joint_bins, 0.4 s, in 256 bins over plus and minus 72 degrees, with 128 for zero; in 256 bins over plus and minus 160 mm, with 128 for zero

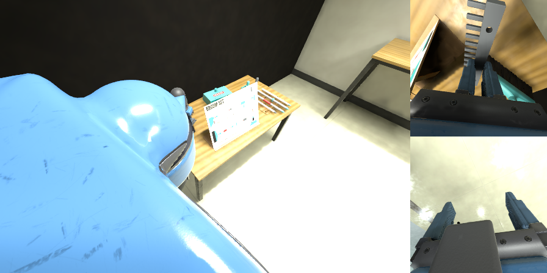R joints 62 18 87 1 -96 -141, 317 -652 176, 8 -12 -99, 98 -18 10, 94. L joints 60 35 65 10 -97 -21, 393 689 208, 17 -5 -98, -60 79 -14, 17. Torso joints 578. Base. Head 54 52. Camera 74 62 941, 36 50 -78, 81 -58 0

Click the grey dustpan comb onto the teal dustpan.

128 128 128 128 128 128 255 128 128 127 128 128 128 1 128 166 131 131 128 128
